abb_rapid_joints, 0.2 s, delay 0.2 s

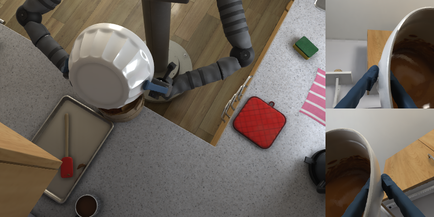R joints 59 50 -84 100 -77 -111 -12, 519 -229 1237, 14 17 98, 6 -99 16, 5. L joints 64 29 -87 95 -79 -89 -21, 566 23 1235, 29 -30 91, -38 -91 -18, 6. Camera 883 115 2120, -26 -2 -97, -10 100 0
T_ROB_R: MoveAbsJ [58.8,50.2,-83.5,100.1,-76.7,-111.3,-12.4], vmax, fine, tool0;
T_ROB_R: g_MoveTo 4.9;
T_ROB_L: MoveAbsJ [63.6,28.8,-87.5,95.3,-78.5,-89.4,-21.5], vmax, fine, tool0;
T_ROB_L: g_MoveTo 5.6;

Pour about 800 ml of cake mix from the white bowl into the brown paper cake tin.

T_ROB_R: MoveAbsJ [59.7,50.0,-83.4,99.5,-78.1,-111.6,-11.6], vmax, fine, tool0;
T_ROB_R: g_MoveTo 0.0;
T_ROB_L: MoveAbsJ [64.1,28.4,-87.0,95.2,-79.4,-89.7,-19.4], vmax, fine, tool0;
T_ROB_L: g_MoveTo 0.1;
